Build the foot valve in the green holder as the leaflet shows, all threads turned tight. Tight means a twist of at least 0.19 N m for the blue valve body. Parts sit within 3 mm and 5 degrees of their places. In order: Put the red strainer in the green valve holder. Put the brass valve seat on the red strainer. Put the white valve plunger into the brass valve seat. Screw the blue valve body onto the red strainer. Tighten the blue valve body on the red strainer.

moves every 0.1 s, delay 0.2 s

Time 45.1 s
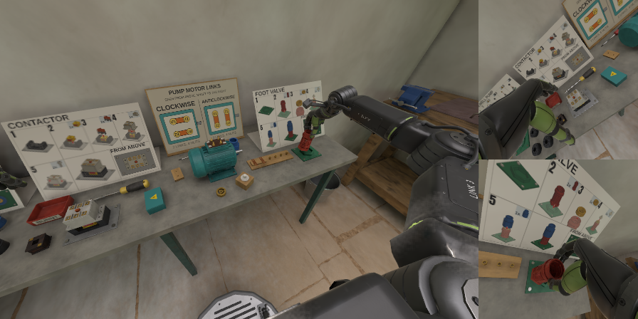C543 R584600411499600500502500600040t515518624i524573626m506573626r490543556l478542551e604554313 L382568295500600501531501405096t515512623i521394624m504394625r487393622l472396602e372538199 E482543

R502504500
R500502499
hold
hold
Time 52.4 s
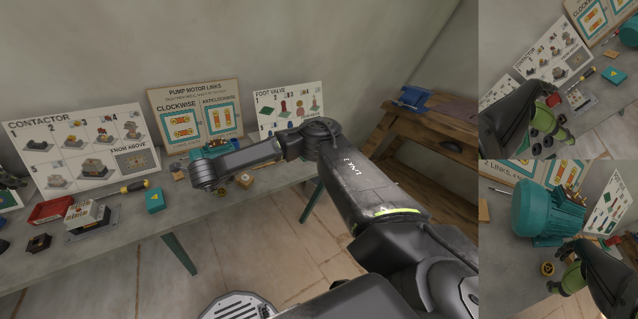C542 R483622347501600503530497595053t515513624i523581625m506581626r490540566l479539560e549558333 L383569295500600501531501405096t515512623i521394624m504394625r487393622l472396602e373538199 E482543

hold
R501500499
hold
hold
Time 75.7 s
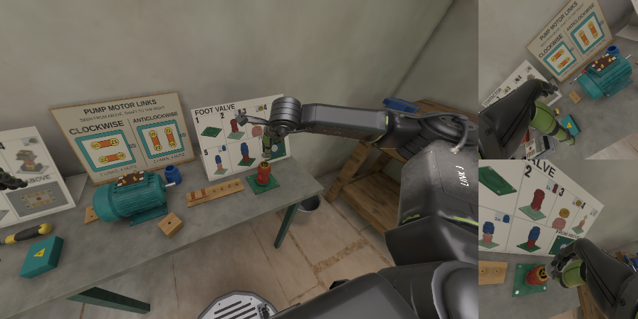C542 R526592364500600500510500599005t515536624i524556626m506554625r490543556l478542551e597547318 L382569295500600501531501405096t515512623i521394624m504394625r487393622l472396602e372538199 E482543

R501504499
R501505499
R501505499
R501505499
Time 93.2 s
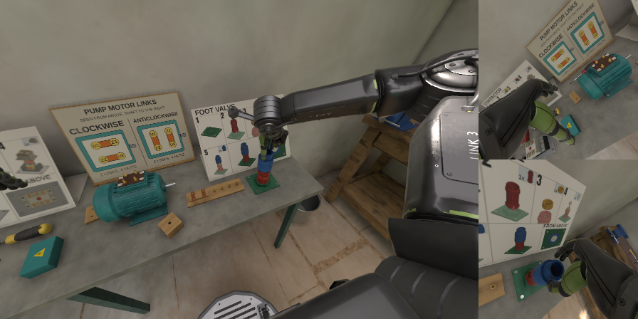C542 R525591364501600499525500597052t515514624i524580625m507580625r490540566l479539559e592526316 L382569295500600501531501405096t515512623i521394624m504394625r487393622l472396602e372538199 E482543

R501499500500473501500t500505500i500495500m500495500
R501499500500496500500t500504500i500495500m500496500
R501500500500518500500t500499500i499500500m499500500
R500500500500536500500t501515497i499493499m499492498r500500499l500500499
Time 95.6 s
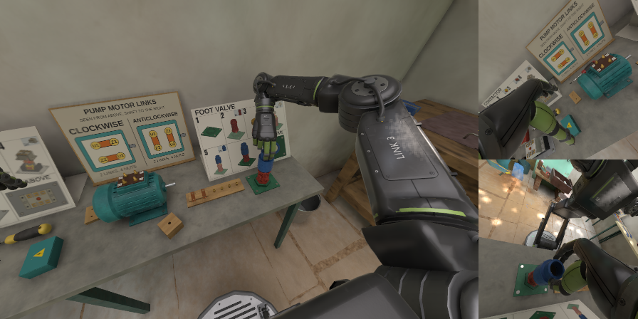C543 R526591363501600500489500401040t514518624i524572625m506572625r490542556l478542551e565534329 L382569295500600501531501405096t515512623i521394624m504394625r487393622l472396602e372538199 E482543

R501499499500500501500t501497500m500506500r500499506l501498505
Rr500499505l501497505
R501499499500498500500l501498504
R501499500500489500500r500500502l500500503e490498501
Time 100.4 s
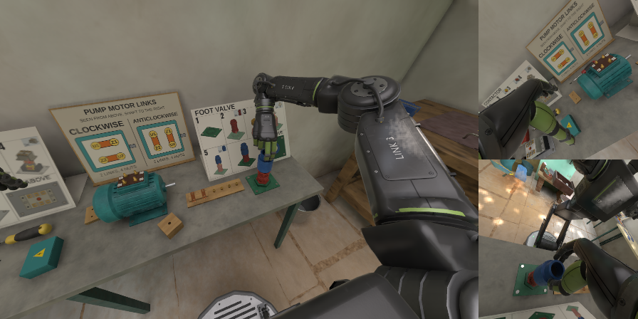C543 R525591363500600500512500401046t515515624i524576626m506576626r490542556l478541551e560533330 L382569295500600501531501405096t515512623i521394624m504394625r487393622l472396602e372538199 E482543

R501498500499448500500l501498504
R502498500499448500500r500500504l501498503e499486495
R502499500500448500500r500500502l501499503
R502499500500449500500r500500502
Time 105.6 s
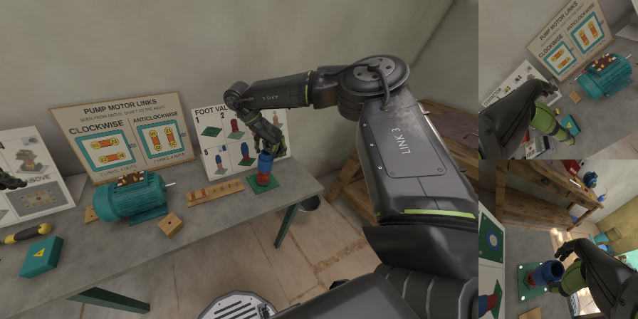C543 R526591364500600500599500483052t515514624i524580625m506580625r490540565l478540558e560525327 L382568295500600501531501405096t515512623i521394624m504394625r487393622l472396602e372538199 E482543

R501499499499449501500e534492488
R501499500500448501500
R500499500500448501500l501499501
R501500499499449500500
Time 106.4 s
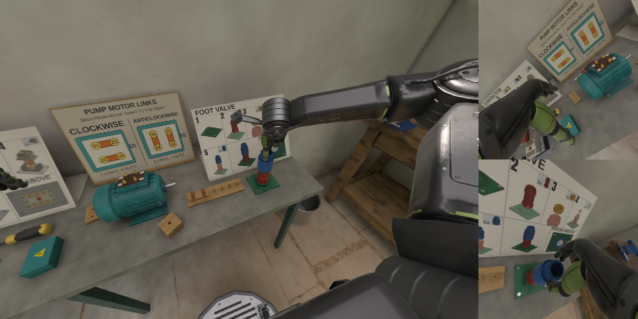C542 R525592364501600500515500599052t515514624i524580625m506580625r490540566l479539560e592526316 L382569295500600501531501405096t515512623i521394624m504394625r487393622l472396602e372538199 E482543

R501499501500496501500t500504500i500495500m500495500
R501500500500518501500t500504500i500495500m500495500
R500500499500536500500t500506499i500497499m500497499
R501500500500548500500t503523495i499491498m500490497r500500498l500500498e461482521
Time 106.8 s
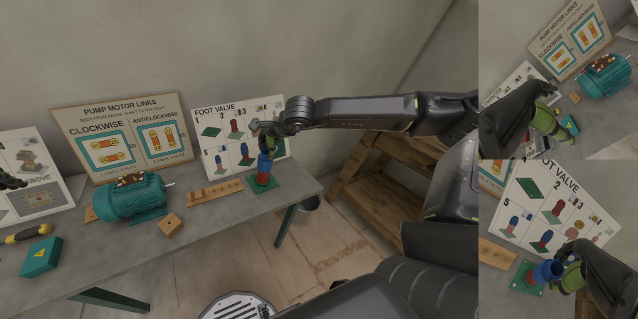C542 R525591364500600500476500597040t515519624i524574625m506574625r490540566l479539560e601532311 L382568295500600501531501405096t515512623i521394624m504394625r487393622l472396602e372538199 E482543

R502500500501552499500t505538487i498484495m499483493r500500497
R502499500501553499500t505537487i498483496l501500497
R501499500500553499500t504535488i498482496m499481494r500500497l501501497e454494518
R502499500500553499500t504532490i498483496m500483494r500500497
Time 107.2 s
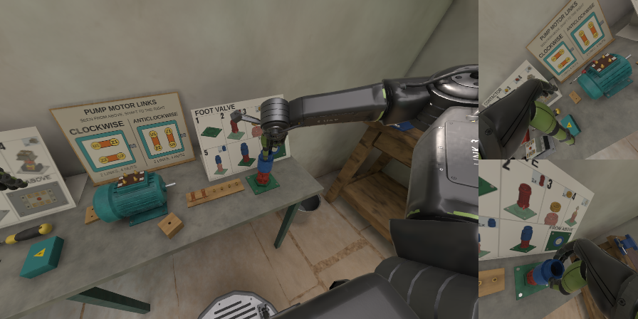C542 R526592364500600500548500588036t515522624i524572625m506573625r490540564l479539558e583526321 L382569295500600501531501405096t515512623i521394624m504394625r487393622l472396602e372538199 E482543

R502499499501553499500t504528492i498486497m500485496r500500497l500500498
R502500498501552499500t503522494i498489497m500489496r500500497l500500498e464500509
R502500499500552499500t503517496i498492498m500491497l500500498e466499506
R502499499500553500500t503512498i499494499m500493498r500501497l500501498
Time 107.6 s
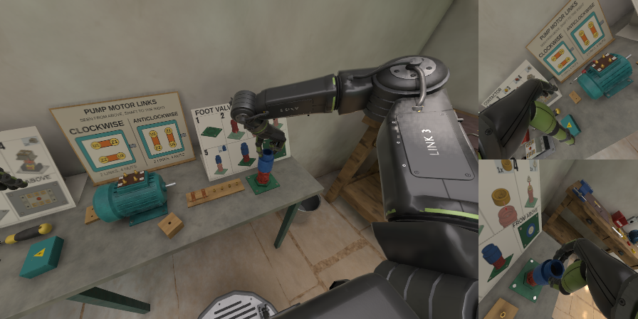C543 R526592364500600500597500526036t515521624i524571625m506572625r490540560l479539555e566525327 L382569295500600501531501405096t515512623i521394624m504394625r487393622l472396602e372538199 E482543

R502499499501553500500t503511498i499495499m500494498l500501498
R502499499501552500500
R501499499500551500500t502515497i499493499m499492498r499501499l500501499e493511504
R501500498500552500500t502519496i499491498m499491497
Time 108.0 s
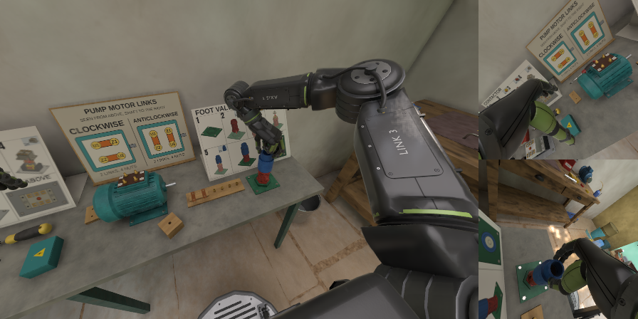C543 R526592364500600500590500457037t515520624i524571625m507572625r490541557l479540552e559528329 L383569295500600501531501405096t515512623i521394624m504394625r487393622l472396602e372538199 E482543

R501500498501552499500t502521495i499490498m499490497r500501499l500501499
R501499499501550499500t502516497i499493499m500492498
R501499499501541500500t501505500i499498500m500498500
R502499499500530501500t500499500i500501500m500501500r500499501l500499501
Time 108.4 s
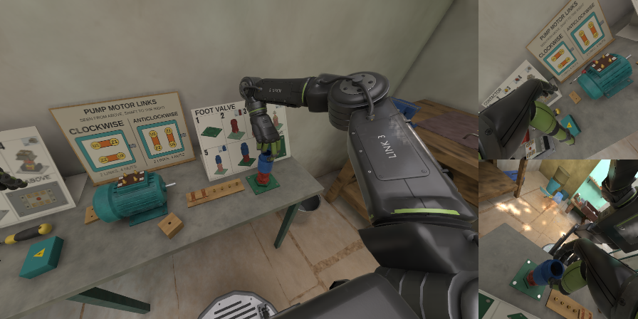C543 R526592363501600500525500403036t515520624i524571625m506572625r490542556l478542551e561534330 L382569295500600501531501405096t515512623i521394624m504394625r487393622l472396602e372538199 E482543

R501499499500515501500t500497500i500503500m500503500
R501500499t501495500i500505500m500505500
Rt501494500i500508500m500507500r500500503l501498502
R501499499500500500500t500496500i500505500m500505500r500499503l501499505
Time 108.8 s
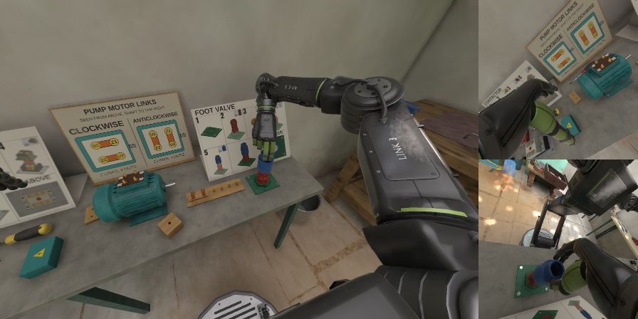C543 R525592363500600500488500401042t515517624i524574626m506575626r490541557l478541552e565534329 L382569295500600501531501405096t515512623i521394624m504394625r487393622l472396602e372538199 E482543

Rt500499500m500502500r499501505l501499505
R501499500500498500500r500500505l500500503
R502499500500489500500r500500504l500500502
R501500499500477500500r500499503l500500502e485497501
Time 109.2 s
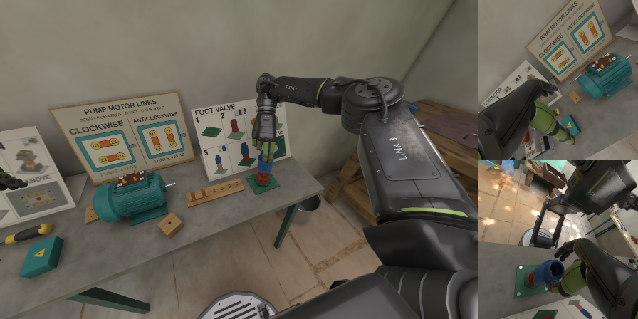C543 R525592363500600500487500401052t515513624i524579626m506580626r490541561l479539556e566534329 L382569295500600501531501405096t515512623i521394624m504394625r487393622l472396602e372538199 E482543

R501499499500464500500r500500502
R501498499500454501500
R501499500500449501500r500500501l501500501
R501499500500448500500e492488497
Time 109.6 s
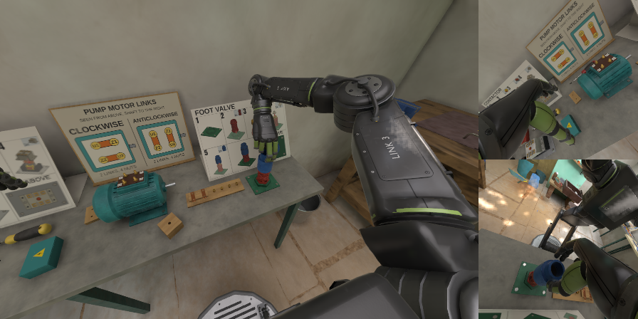C543 R526592363500600500530500405051t515513624i524579626m506580626r490540565l478539559e559533330 L382569295500600501531501405096t515512623i521394624m504394625r487393622l472396602e372538199 E482543

R502499500499448499500
R502499500499448500500
R501499500499448501500
R501499500500448500500e517484492
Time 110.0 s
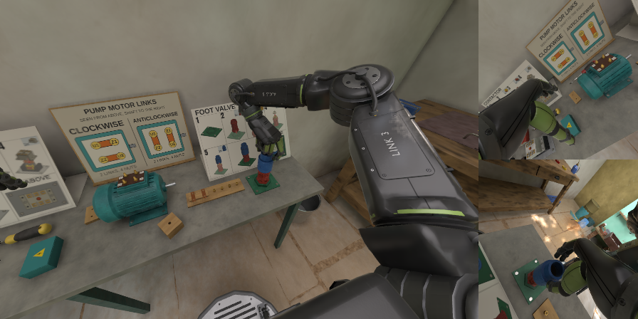C543 R526592364501600500589499454051t515514624i524579626m506580626r490540566l479539560e559528328 L382569295500600501531501405096t515512623i521394624m504394625r487393622l472396602e372538199 E482543

R501499500500449500500
R501499499499448500500
R501499499499448500500
R501499500499448501500
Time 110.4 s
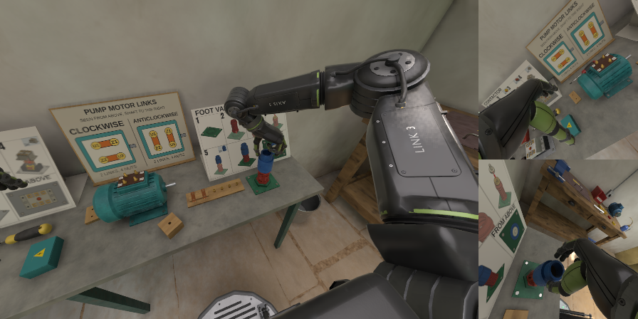C542 R526592364500600500595500532051t515514624i524579626m506580626r490540566l479539560e569522325 L382569295500600501531501405096t515512623i521394624m504394625r487393622l472396602e372538199 E482543

R501499500499449501500e542501483
R501499499500449501500
R500500498500449501500e548520481
R500500499499450501500t500505500i500495500m500495500
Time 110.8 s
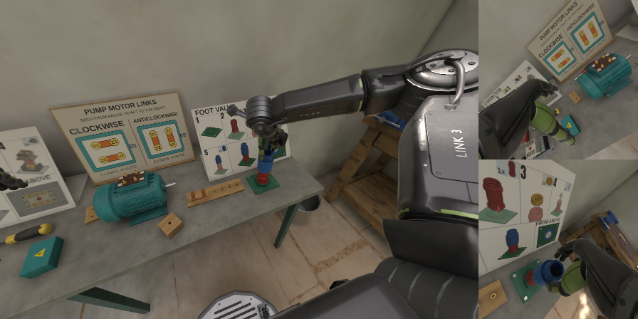C543 R526592364500600500552500585051t515514624i524579626m506580626r490540566l479539560e582522320 L382569295500600501531501405096t515512623i521394624m504394625r487393622l472396602e372538199 E482543

R501500500500459500500
R502499501500472501500t500505500i500494500m500494500
R501499500500496501500t500504500i500494500m500494500
R501499500500518500500t499504500i500496500
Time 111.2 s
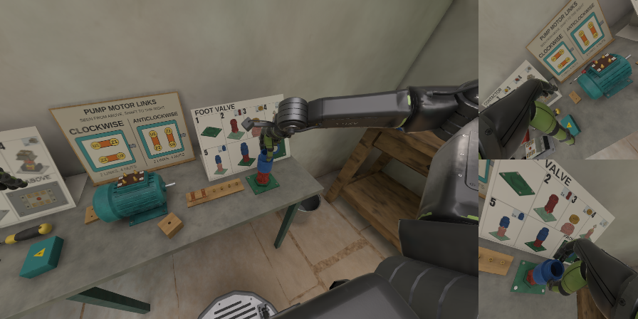C542 R525592364501600500478500597043t515517624i524575626m506576626r490540566l479539560e601531311 L382569295500600501531501405096t515512623i521394624m504394625r487393622l472396602e372538199 E482543

R500500500500536500500t500508499i499496499m500497499r500500499
R501500500500548500500t503524494i498489497m500490496r500500497l500500498
R501499500501552500500t505535488i498483495m500485493
R501499500501553499500t505530491i498485496m500487495r500500497l501500497
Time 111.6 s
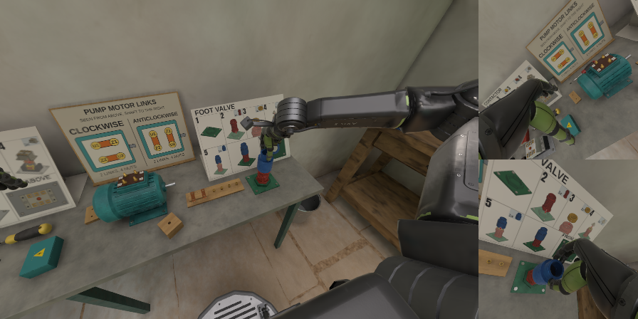C542 R525592364500600500501500600038t514519625i524572626m506572626r490540566l479539560e596529314 L382569295500600501531501405096t515512623i521394624m504394625r487393622l472396602e372538199 E482543

R502499500501554499500t504528492i498484496m500486496r500500497e452492518
R502499499500553499500t504525493i498485496m499488496r500500497l501500498
R502499499500553499500t504521495i498488497m499490497r500500497l500500498
R502499499500553499500t504517496i499490498m500492497r500500497l500500498e463501510
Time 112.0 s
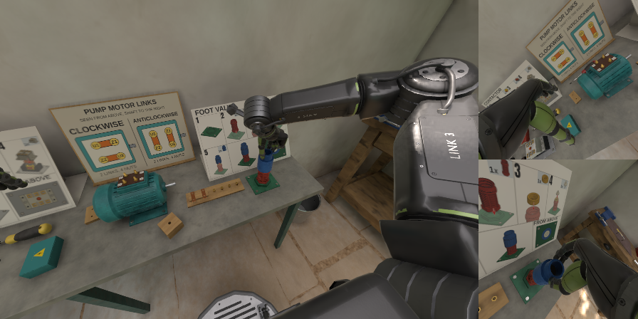C542 R526592364500600500578500562036t514521624i524571625m506571625r490540562l479539556e573525324 L382569295500600501531501405096t515512623i521394624m504394625r487393622l472396602e372538199 E482543

R502499499501553499500t504514497i499491498m500493498l500500498e466498506
R502499499501553499500t503513498i499492499m500494499r500501497l500501498
R501499498501553500500t503513498l500501498
R501499498501552500500t503515497i499491498m500494498
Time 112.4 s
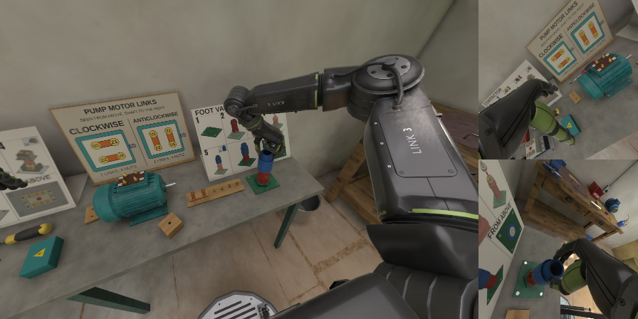C543 R526592364500600500599500487036t515520624i524572625m506571625r490540559l479539553e560526328 L382569295500600501531501405096t515512623i521394624m504394625r487393622l472396602e372538199 E482543

R502499499500552500500t503515497i499492498r499501499l500501499
R501499499500552500500t502513498m500495498e500510503
R501499499501552500500r500501499l500501499
R501499499501550500500t502511499i499494499m500496499
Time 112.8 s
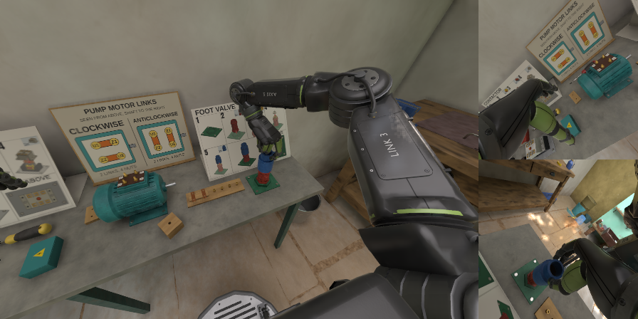C543 R526592363500600500560500420037t515520624i524571626m506571625r490541557l478541552e558532330 L383569295500600501531501405096t515512623i521394624m504394625r487393622l472396602e372538199 E482543

R502499499500542500500t501504500i500498500m500499500
R502499499500528500500t500499500i500501500m500501500r500499501l500499501
R501499499500505500500t500497500i500503500m500503500
R501499499500483501500t501495500i500505500m500505500
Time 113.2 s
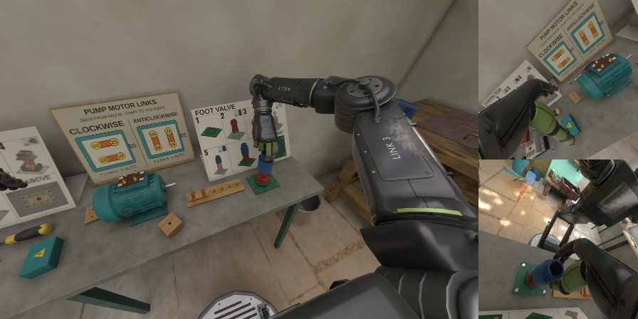C543 R526592363501600500496500400038t515519625i524572626m506571626r490542556l478542551e564535330 L382569295500600501531501405096t515512623i521394624m504394625r487393622l472396602e372538199 E482543

R501500499500464501500t501494500i500508500m500508500r500500503l500500502
R501500500500452500500t500497500i500506500m500506500r500499503l501498503e480492499
R501499500500448500500i499503500r499501505l501499505
R501498499499447500500t500501500r500500505
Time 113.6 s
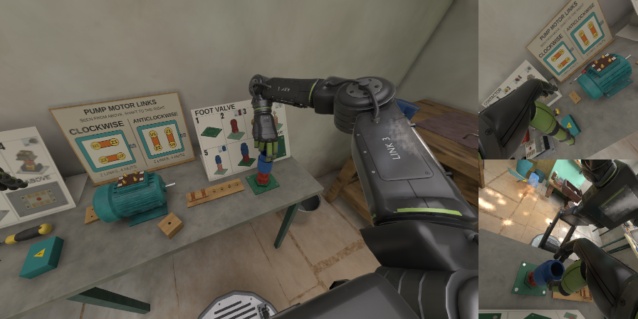C543 R526592363500600500529500404051t515513625i524579626m506578626r490541559l478541553e559533330 L382569295500600501531501405096t515512623i521394624m504394625r487393622l472396602e372538199 E482543

R502498499499448500500r500500504l500500503
R502499500500448500500r500499503
R501499501500449500500r500500502l500500502e512484493
R501499500499449500500
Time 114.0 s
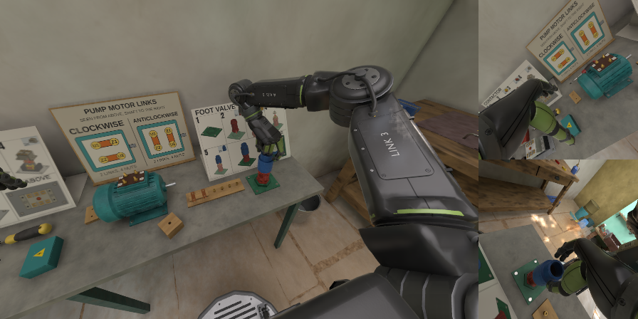C543 R526592363500600500589500455052t515513625i523580626m506580626r490540564l479539558e559528328 L382569295500600501531501405096t515512623i521394624m504394625r487393622l472396602e372538199 E482543

R501499500499448500500
R501499500499448501500
R501499500499449501500e534493488
R501500499500449500500
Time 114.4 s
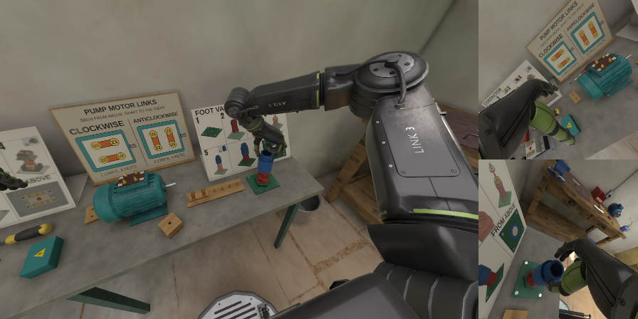C543 R526592364501600500597499523052t515514625i523580626m506580626r490540566l478539559e566524326 L382569295500600501531501405096t515512623i521394624m504394625r487393622l472396602e372538199 E482543

R500500499500448500500
R500499499499449501500
R501499499499449501500
R501499499500450501500t500505500i500495500m500495500e546525479
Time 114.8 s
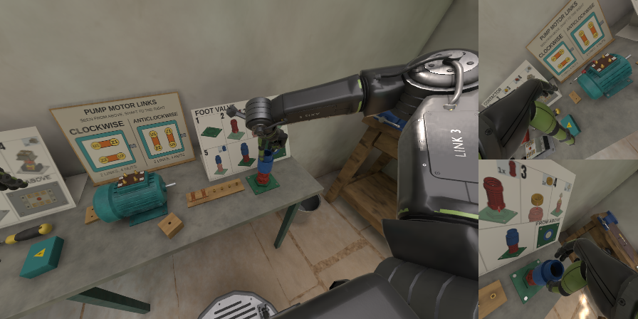C542 R526592364501600500552499586052t515514625i523580626m506580626r490540566l478539559e582523320 L382569295500600501531501405096t515512623i521394624m504394625r487393622l472396602e372538199 E482543

R501499500500459501500
R502500500500471501500t500505500i500495500m500495500
R501499501500485501500t500505500i500494500m500494500
Rt500505500
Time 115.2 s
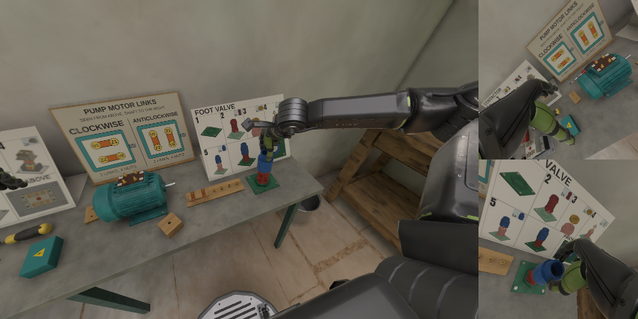C542 R525592364501600500477500597044t515517625i523576626m506576626r490540566l478539559e602532311 L382568295500600501531501405096t515512623i521394624m504394625r487393622l472396602e372538199 E482543

R501499500t500506499i500496499m500497499
Rt501522494i499490497m500491496r500500498l501500498
R501500499500502500500t502530491i499486496m500487495r500500497
R501499499500511500500t502526493i499488497m500488496l501500497
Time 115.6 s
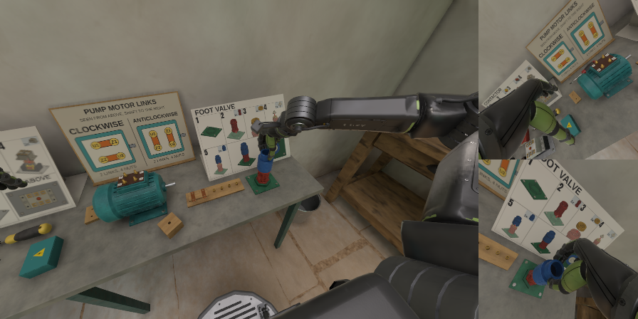C542 R525592364500600500469500595039t516519625i524572626m506573626r490540566l478539559e603533310 L382568295500600501531501405096t515512623i521394624m504394625r487393622l472396602e372538199 E482543

R501499499500523500500i498487497m500487496r500500497
R500499500500536499500t502524493r500500497l500500498
R501499500500547499500t502522495i498489498m499489497r500500497l500500498e461482521
R501499500501552500500t502520495i499490498m499490497r500500497l500500498
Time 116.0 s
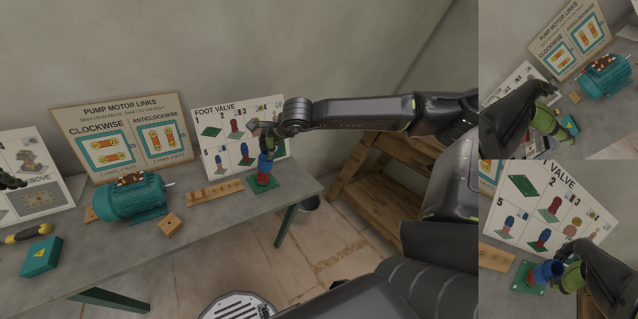C542 R525592364500600500493500600036t515521624i524571625m507572625r490540562l479539556e597530314 L382568295500600501531501405096t515512623i521394624m504394625r487393622l472396602e372538199 E482543

R501499500501553499500t503519495i499491498l500501498
R501499500500553499500t503517496i499492498m500491497r500501497l500501498e452493519
R502499499500552499500t503516497m500492498l500501498
R502499499501553499500m500491498l500501498
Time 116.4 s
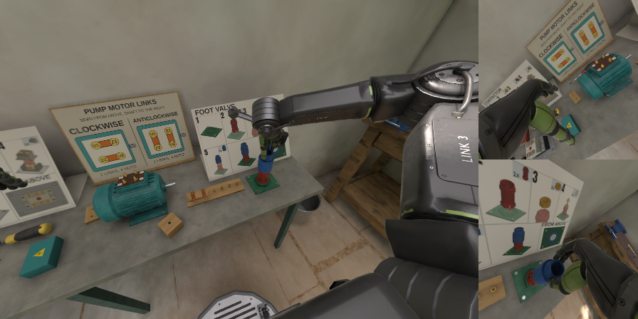C542 R526592364500600500565500576036t515521624i524571625m506572625r490540559l479540553e578525323 L382569295500600501531501405096t515512623i521394624m504394625r487393622l472396602e372538199 E482543

R502499498501553499500t502518496i499491498r499501499e463501509
R502499498500552500500e467498506
R501499499500552500500
R501499499501552500500t503518496r500502499
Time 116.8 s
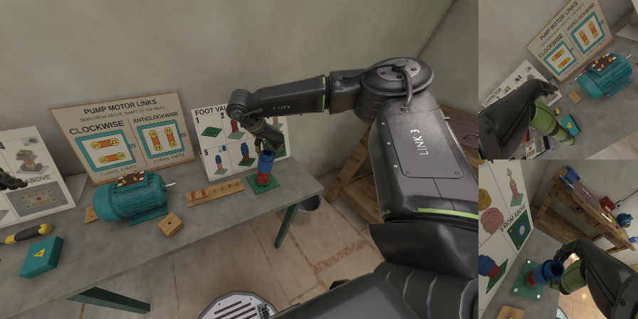C543 R526592364500600500599500516036t515520624i524571625m506572625r490541557l478541551e566526327 L382569295500600501531501405096t515512623i521394624m504394625r487393622l472396602e372538199 E482543

R502499499501552499500
R502499499501552500500
R501499498501552500500e500509503
R501499498501552500500
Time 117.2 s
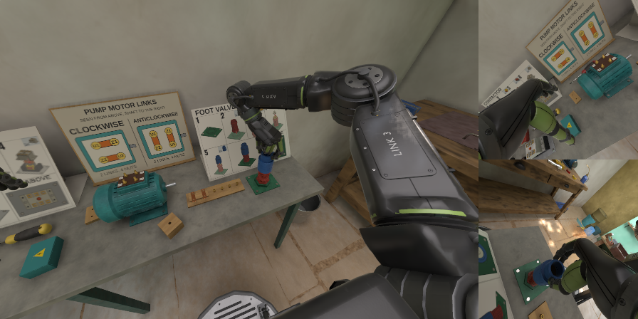C543 R526592363501600500574500433036t515520624i524571625m506572626r490543556l478541551e558532330 L382569295500600501531501405096t515512623i521394624m504394625r487393622l472396602e372538199 E482543

R501499499501549500500t502513498i499494499m500494498
R501499499500541500500t501504500i500498500m500498500
R501499499500528500500t500499500i500501500m500501500
R501499499500505500500t500497500i500503500m500503500
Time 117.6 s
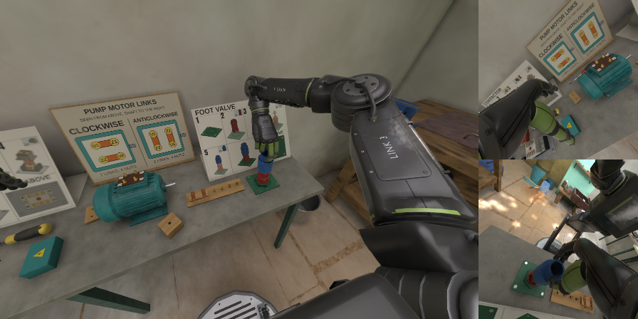C543 R525592363501600500508500400037t515520624i524571625m506572625r490543556l478541551e563534330 L382569295500600501531501405096t515512623i521394624m504394625r487393622l472396602e372538198 E482543

R502499499500482501500t500496500i500505500m500505500
R501500500500464501500t500494500i500507500m500507500r500498504l500500503
R501499500500453500500m500505500r500499503l500499503
R501499499500448500500t500499500r500498506l501498506e485488498
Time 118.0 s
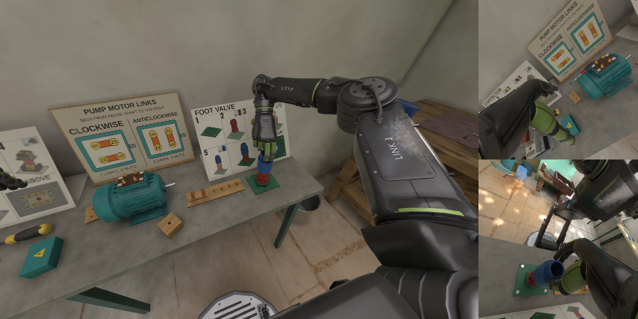C543 R526592363500600500505500400044t515516625i524574625m506575626r490543556l478541551e563534330 L382569295500600501531501405096t515512623i521394624m504394625r487393622l472396602e372538199 E482543

R501499499500447500500r500499504
R502498500499448500500r500500504l500500503
R502498500499449500500r500500502l500500502
R501499500500449500500r500500502l500500502
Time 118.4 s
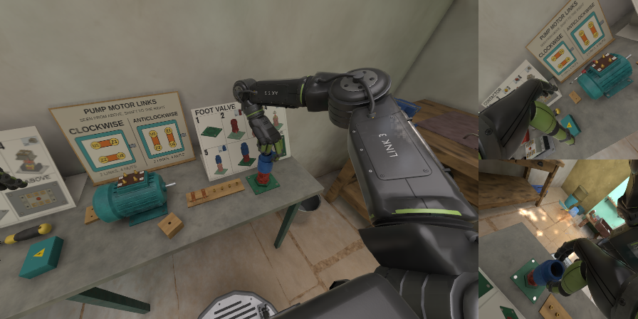C543 R526592363500600500578500438052t515513625i524580625m507580626r490541562l479539557e558529329 L382569295500600501531501405096t515512623i521394624m504394625r487393622l472396602e372538199 E482543

R501499500500448500500e517485492
R501499500499448500500r500500502
R501499500499448500500r500499501
R501500500499448501500r500499501
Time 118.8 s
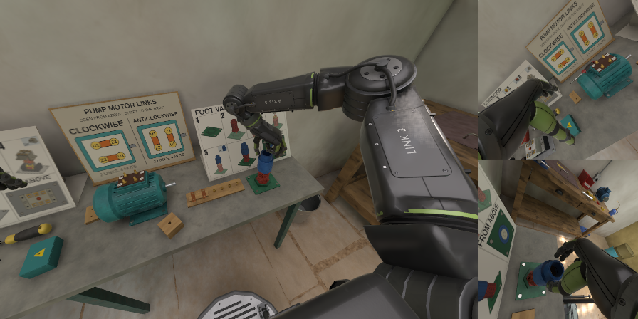C543 R526592364500600500599499513051t515514625i524580625m507580626r490541565l478539559e566523326 L382569295500600501531501405096t515512623i521394624m504394625r487393622l472396602e372538199 E482543

R501500500499448501500e539497486
R501499499500448500500
R500499499500449500500
R500500499499449501500
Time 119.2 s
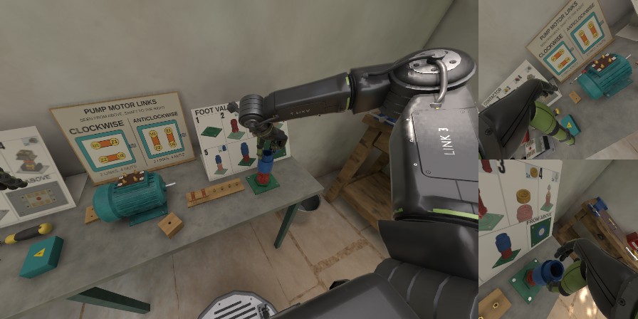C543 R526592364500600500560500580051t515514625i524580625m506580626r490540566l478539559e582523320 L382569295500600501531501405096t515512623i521394624m504394625r487393622l472396602e372538199 E482543

R501499499499450501500t500505500i500495500m500494500e546526480
R502499499500459501500
R502499500500471501500t500505500i500495500m500494500
R501499501500485501500t500505500i500495500m500495500
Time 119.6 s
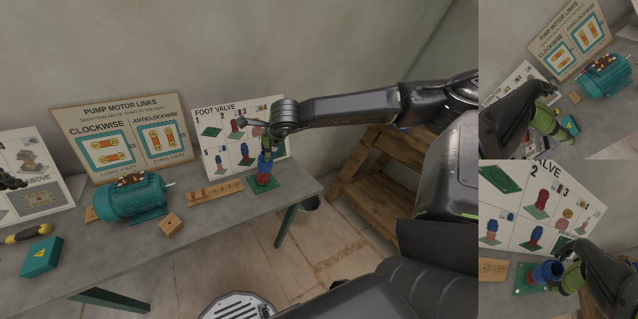C542 R525592364501600500489500599046t515516625i524577625m506577626r490540566l478539559e600531312 L382569295500600501531501405096t515512623i521394624m504394625r487393622l472396602e372538199 E482543

Rt500505500i500495500
R500500500500499500500t500508498i499496499m500496498
R500500499500500500500t501524494i498490498m499489496r500500497l501500498
R501500499500502500500t503536487i498484495m499484493
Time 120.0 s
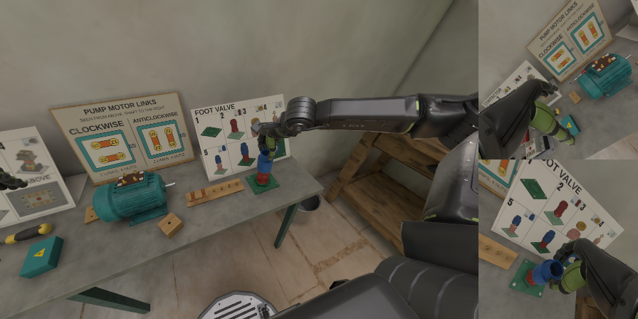C542 R525592364500600501469500595039t515519625i524572626m506572626r490540566l478539559e603533310 L382569295500600501531501405096t515512623i521394624m504394625r487393622l472396602e372538199 E482543

R501499500500512500500t504542483i498480494m499480492r500500497l501500497
R501499500500524500500t505543482i498477493m500478491r500500497
R501499499500538500500m500477491r500500497l500500498
R501499500500547500500r500500497l500500498e461481520
